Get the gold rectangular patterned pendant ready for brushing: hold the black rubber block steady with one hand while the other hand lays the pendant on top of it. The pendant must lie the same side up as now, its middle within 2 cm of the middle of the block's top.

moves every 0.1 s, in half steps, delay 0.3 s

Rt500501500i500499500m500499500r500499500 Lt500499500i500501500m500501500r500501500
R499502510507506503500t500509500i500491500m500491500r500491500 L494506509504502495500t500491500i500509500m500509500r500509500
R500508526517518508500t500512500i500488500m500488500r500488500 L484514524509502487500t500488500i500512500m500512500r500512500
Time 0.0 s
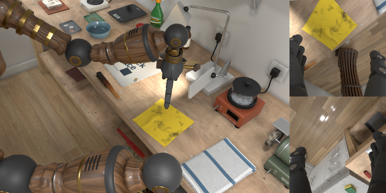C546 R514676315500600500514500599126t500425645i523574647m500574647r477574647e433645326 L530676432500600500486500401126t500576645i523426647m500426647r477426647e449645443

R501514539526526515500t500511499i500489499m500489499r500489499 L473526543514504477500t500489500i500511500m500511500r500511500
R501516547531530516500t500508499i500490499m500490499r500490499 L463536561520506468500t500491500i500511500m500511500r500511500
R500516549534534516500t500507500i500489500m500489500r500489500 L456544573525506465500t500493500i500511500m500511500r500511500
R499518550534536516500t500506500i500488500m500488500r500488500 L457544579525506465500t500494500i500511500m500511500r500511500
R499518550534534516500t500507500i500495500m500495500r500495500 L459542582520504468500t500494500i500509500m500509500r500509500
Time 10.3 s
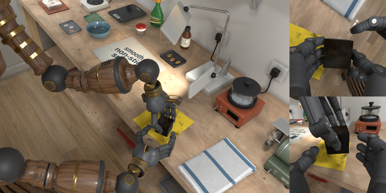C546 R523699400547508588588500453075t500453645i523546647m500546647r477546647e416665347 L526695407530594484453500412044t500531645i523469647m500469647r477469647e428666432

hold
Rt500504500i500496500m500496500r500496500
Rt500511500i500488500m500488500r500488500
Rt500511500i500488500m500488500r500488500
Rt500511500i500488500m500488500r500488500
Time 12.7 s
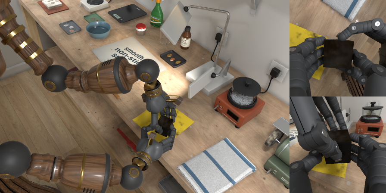C546 R525699403547509588588500453044t500468645i523530647m500530647r477529647e417664348 L526695407530594484453500412044t500531645i523469647m500469646r477469646e428666432

L498500501t500493498i500504499m500504499r500504499
Lt500501500i500500501m500500501r500500501
Lt500501500i500498500m500498500r500498500
Rt500513497m500493499r500493499 Lt500502500i500497500m500497500r500497500
Lt500503500i500496500m500496500r500496500
Lt500508500i500493500m500493500r500493500
Rt500512497m500494498r500494498 Lt500514500i500490500m500490500r500490500
L499498498t500510500
hold
Lt500502500r500497500
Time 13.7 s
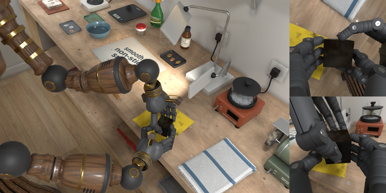C546 R525699403547509588588500453044t500468645i523530647m500530647r477529647e417664348 L526695407530594484453500412057t500538645i523463647m500463647r477463647e428666432

Rt500514497m500493499r500493499 L495488503
Ri500492498 L488466507m500499500r500499500
Rt500515496m500492499 L482444509
L476426510
Rt500514497 L474426512
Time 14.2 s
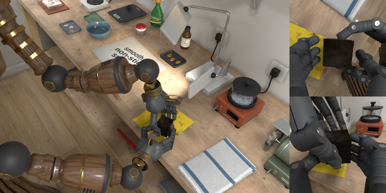C546 R525699403547509588588500453044t500468645i523530647m500530646r477530646e417664348 L525694408530594484453500412071t500546645i523457647m500457647r477456647e428666432

L480440510
L488462507
L495484503
R498498501
hold
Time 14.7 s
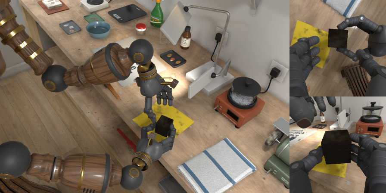C546 R525699403547509588588500453044t500468645i523529647m500529647r477530646e417664348 L520676410530594484453500412072t500546645i523457647m500456647r477456647e429665431

Rt500513497i500493499m500493499
hold
Ri500493498
L498496501
hold
hold
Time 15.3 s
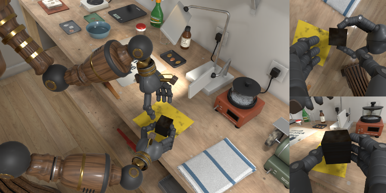C546 R525699403547509588588500453044t500468645i523530647m500530647r477530646e417664348 L519676411530594484453500412072t500546645i523457647m500456647r477456647e429665431

hold
Lt500501500i500496500m500498500r500497500
Lt500509502i500481500m500491502r500486500
Lt500518502i500465496m500480501r500465497
Lt500526500i500456490m500475500r500458492
Lt500520499i500463486m500479498r500458483
Li500477487r500476487
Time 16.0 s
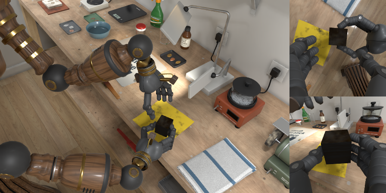C546 R525699403547509588588500453044t500468645i523530646m500530647r477530646e417664348 L519675411530594484453500412088t500553647i523439647m500447649r477441647e429665431

Lt500508498i500489492r500485489
Lt500505499i500492494
Lt500503499
L494504509500496500500t500492500m500508500
L484510524499488503500t500488500m500512500
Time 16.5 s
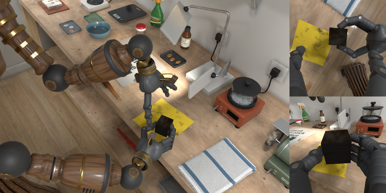C546 R525699403547509588588500453044t500468645i523530646m500530647r477530646e417664348 L519675411530594484453500412126t500575645i523399631m500427647r477399631e429665431

L473516543498480504500m500511500
L464522556496474505500t500491499m500510499
L461524562497470507500t500493499m500511499
L462526564498470508500t500493500m500511500
L463526566498470508500t500494500m500512500
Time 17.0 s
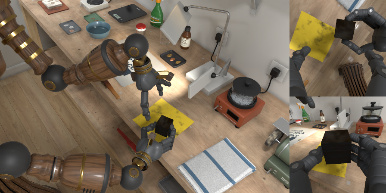C546 R525699403547509588588500453044t500468645i523530646m500530647r477530646e417664348 L514679419530595487466498406106t500564646i523399631m500440647r477398629e425669437

L465528565497468507500t500493500m500513495
L468528565497468507500t500492499m500512491
L470528569498468508500t500491499m500513485
L473530569498468508500t500491499m500511489
L474530568498468508500t500491496m500511493
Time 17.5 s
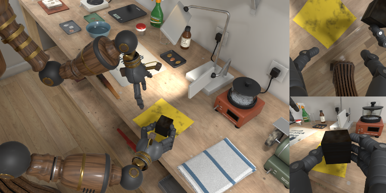C546 R525699403547509588588500453044t500468645i523530646m500530647r477530646e417664348 L504687437526596493496494400076t500554645i523399631m500460642r477398629e417676452

L477530569498466508500t500490492m500510497
L480532569497466507500t500490489m500506499
L483534570497466507500t500487487m500505500
L485534571498466508500t500490491m500505500
L488534571498464508500t500492495
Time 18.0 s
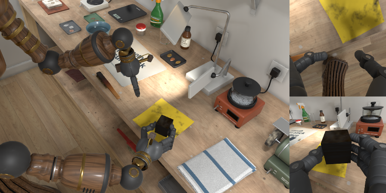C546 R525699403547509588588500453044t500468645i523530646m500530647r477530646e417664348 L498695457521598498528492404046t500539638i523399631m500476630r477398629e411677472

L490534570497464507500t500494499
L494534570497464507500t500494500
L497536570498464508500t500497500
L500536571498466508500t500494498i500500499m500506497r500502502
L501536570497466507500t500497500i500498498m500500501r500499500
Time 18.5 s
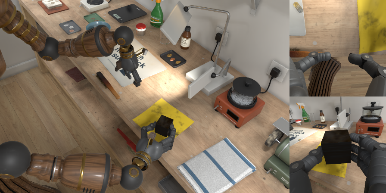C546 R525699403547509588588500453044t500468645i523530646m500530647r477530646e417664348 L495705476514599501559493420028t500527629i523399631m500481630r477398629e406673489

L506536570497464507500t500497499i500499499m500504498r500501500
L508536568498464508500t500493497i500500499m500510495r500503502
L511536566498466508500t500498501i500496496m500498501r500499499
L511534562497468507500t500499501i500496496
L510528553498472504500r500496496
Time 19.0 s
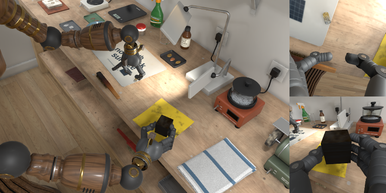C546 R525699403547509588588500453044t500468645i523530646m500530647r477530646e417664348 L496716496505600501583497444018t500521628i523401633m500486628r477401632e408668498

L506520539499480503500i500498498r500496496
L502510522499488503500r500496496
L501504509r500498498
Li500495495
L499498498502500499500r500498498
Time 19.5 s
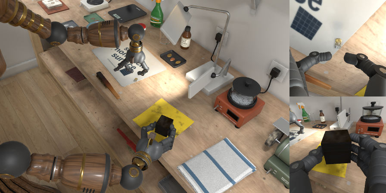C546 R525699403547509588588500453044t500468645i523530646m500530647r477530646e417664348 L498723508500600499594500465021t500520629i523403634m500481631r477401632e413664500

hold
Lr500497498
L500508500
L500524500r500496496
L500536500r500496497
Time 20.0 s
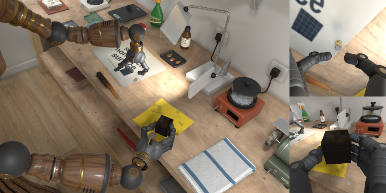C546 R525699403547509588588500453044t500468645i523530646m500530647r477530646e417664348 L498723509500600500594500465021t500521629i523402633m500481631r477402634e413664500

L500538500
L500534500
L498528501
L497518499
Rm500492498
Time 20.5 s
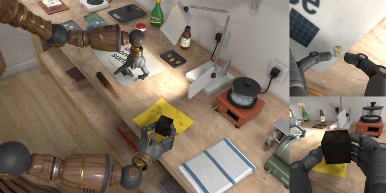C546 R525699403547509588588500453044t500468645i523530646m500530647r477530646e417664348 L498732509500600500594500465021t500521629i523402633m500481631r477398629e414665497

Li500495496
L498504501i500495495
hold
R500498500 Lt500495500i500497497m500505500
Li500498498
hold
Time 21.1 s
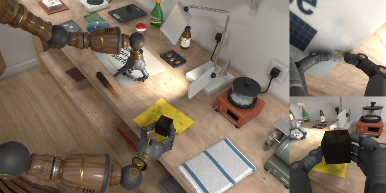C546 R525699403547509588588500453044t500468645i523529646m500529646r477529646e417664348 L498734509500600500594500465021t500520628i523399631m500481630r477398629e414666496

Lt500497501m500504501
Lt500498501m500504501
Lt500497501m500504501
Lt500497500m500505500
Lt500500499i500498498m500502499r500501500
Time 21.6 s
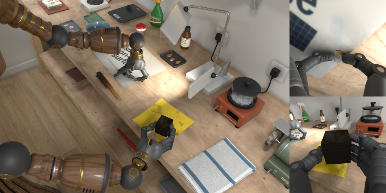C546 R525699403547509588588500453044t500468645i523529646m500529646r477529646e417664348 L498734509500600500594500465011t500516629i523400631m500487630r477398629e414666496

Lt500498498i500501501m500505497r500505504
Li500504503r500506505
L498500501t500496498i500506505m500506497r500506505
L500492500i500507505r500506505
L502486499i500506505r500506505
L500482500r500507505
L498480501i500505503r500507504
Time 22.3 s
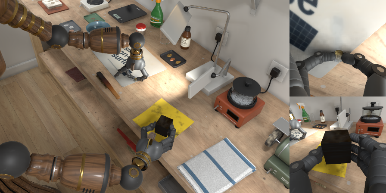C546 R525699403547509588588500453044t500468645i523529646m500529646r477529646e417664348 L498733509499600500594501465009t500516629i523403634m500489630r477402633e414665496

L497480499i500502501r500506504
L497480499i500502501r500506504
L500480500i500504502r500506503
L500486500r500504502
L500494500i500505503
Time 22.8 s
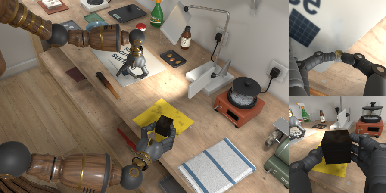C546 R525699403547509588588500453044t500468645i523529646m500529646r477529646e417664348 L498729509500600500594500465009t500516629i523410639m500489630r477412640e413665498

Li500505502r500501501
hold
hold
L503492486501506497500
L507484470502516492500
L509478454504524488500
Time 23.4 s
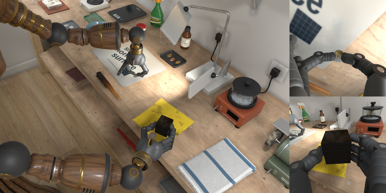C546 R525699403547509588588500453044t500468645i523529646m500529646r477529646e417664348 L498727509500600500594500465009t500516629i523418643m500489630r477417643e413664499

L513474445504528488500
L514474439503532486500
L516474438504532483500
L515474441505532485500
L515472441505534485500
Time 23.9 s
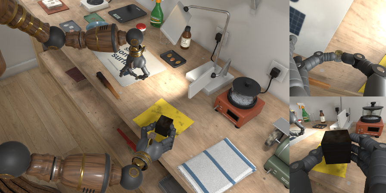C546 R525699403547509588588500453044t500468645i523529646m500529646r477529646e417664348 L502721496511599502583492445009t500516629i523418643m500489630r477418643e410668495

L516472438505534485500
L516472438503532486500
L514472437503534489500
L516470436504534491500
L517470437505534492500
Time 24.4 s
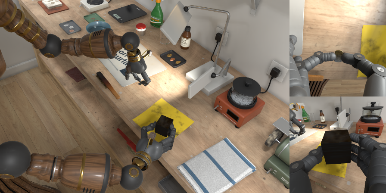C546 R525699403547509588588500453044t500468645i523529646m500529646r477529646e417664348 L507713479525597501560485421009t500516629i523418643m500489630r477418643e408673487

L519470436506536494500
L518472434505536497500
L518470434504536500500
L518470434507536503500
L519468436507534503500
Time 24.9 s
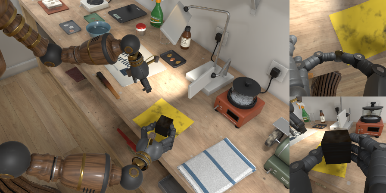C546 R525699403547509588588500453044t500468645i523529646m500529646r477529646e417664348 L512705461531595495529486405009t500516629i523418643m500489630r477418643e413676475

L519470436506534506500
L519470436507534507500
L517470437508534509500
L517470437509534511500
L517470437509534511500
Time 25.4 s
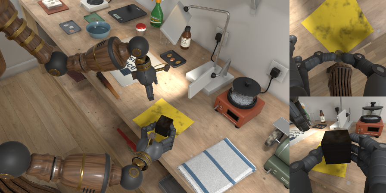C546 R525699403547509588588500453044t500468645i523529646m500529646r477529646e417664348 L517697443524597492496493400009t500516629i523418643m500489630r477418643e423672458

L519470436508534509500
L520470433508534509500
L521472428508532509500
L523478420505522508500
L522488415503512505500
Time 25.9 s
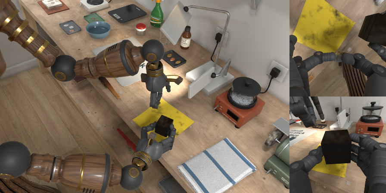C546 R525699403547509588588500453044t500468645i523529646m500529646r477529646e417664348 L522690426512599494464499407009t500516629i523418643m500489630r477418643e435662441

L519506432501506502500
L510520456
L503522479499500498500
L502518496
L499512503
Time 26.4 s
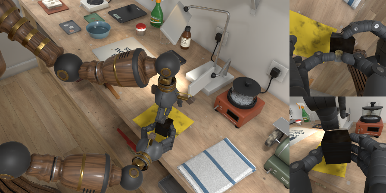C546 R525699403547509588588500453044t500468645i523529646m500529646r477529646e417664348 L527689407507600496453500412009t500516629i523418643m500489630r477418643e442651429

L498504501
hold
hold
Lt500498499m500503499
Lt500501500m500501500
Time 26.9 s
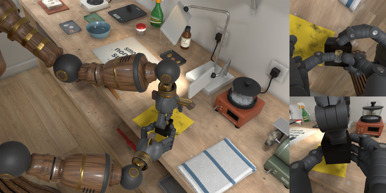C546 R525699403547509588588500453044t500468645i523529646m500529646r477529646e417664348 L528692406508600496453500412009t500516629i523418643m500489630r477418643e442651429

Lt500502500m500498500
Lt500503500m500497500
Lt500505500m500495500
hold
hold
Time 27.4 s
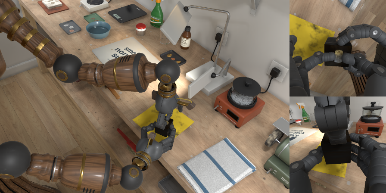C546 R525699403547509588588500453044t500468645i523529646m500529646r477529646e417664348 L528692406508600496453500412011t500516628i523418643m500488630r477418643e442651429

Lt500503500
L498488501t500502501
L496468500498500497500
L489452505495500489500t500499500i500492495m500498500r500492495
L474450512491500482500t500498500i500489493r500487492
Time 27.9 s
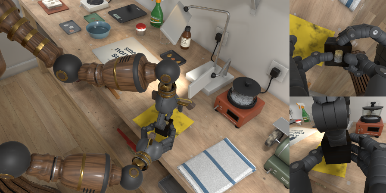C546 R525699403547509588588500453044t500468645i523529646m500529646r477529646e417664348 L527691406507600496453500412019t500521628i523418643m500484630r477418643e442651429

L465452515488500477500i500484490m500499500r500487491
L465456515488500477500i500488492r500489492
L471462514489500479500i500492494r500491493
L482476509491500486500i500495496
hold
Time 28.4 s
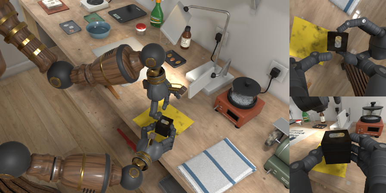C546 R525699403547509588588500453044t500468645i523529646m500529646r477529646e417664348 L521678409524596487453500412020t500520629i523403633m500483630r477404635e432662430

Lr500499499
Li500499499
hold
Lt500503504i500502502m500496504r500501501
Lt500516514i500509508m500483513r500509507
